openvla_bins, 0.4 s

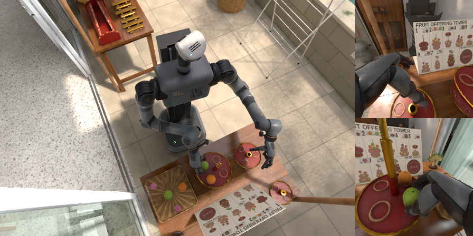R 159 288 1176, 51 41 76, -21 91 -36, 55, tips 17 11 124, 27 82 125, 6 82 125, -14 43 57. L 478 239 1148, -47 57 67, -50 -80 33, 96, tips 17 13 122, 29 -106 123, 6 -107 125, -13 -41 67. Base. Camera 1335, -3 -37 -93

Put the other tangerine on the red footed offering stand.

127 127 127 128 128 128 175 128 127 128 128 129 128 128 129 128 128 127 134 127 128 128 128 127 126 255 128 126 129 128 130 129 128 130 128 128 128 128 128 128 128
